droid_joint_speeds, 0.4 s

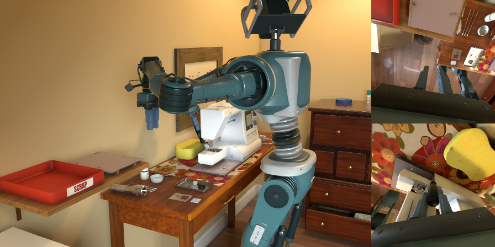R joints 95 31 -121 65 -74 86 166, 516 -293 948, -29 -16 -94, 67 -74 -7, 25. L joints 81 77 -68 123 95 -102 46, 357 328 1098, 0 0 -100, -1 -100 0, 23. Torso joints 473. Base. Camera -393 1389 1382, 49 -85 -21, -87 -50 -2

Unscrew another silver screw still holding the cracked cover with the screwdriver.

[-0.01, 0.00, 0.00, 0.00, 0.00, -0.01, 0.00, 1.00, 0.00, 0.00, 0.00, 0.00, 0.00, 0.00, 0.00, 0.79, 0.000, 0.000, 0.000, 0.000]
